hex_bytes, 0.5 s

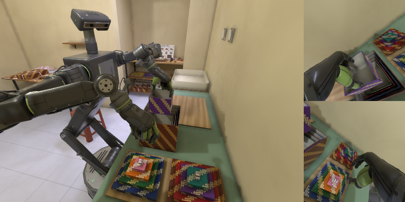R -28 344 365, -1 100 0, 97 1 -25, 38, tips 15 20 124, 24 74 126, 6 73 125, -10 40 66, -22 39 60. L 52 296 627, 0 100 0, -97 0 22, 49, tips 15 -3 125, 15 -90 126, 6 -44 74, -10 -40 66, -21 -38 55. Base. Camera 581, 0 47 88, 100 0 0

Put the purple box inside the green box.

8058037FF8008008009B5800800800800800800800800800800800800800800800813800AB6800800800589800800800800800800800800800800800800800800800800800800
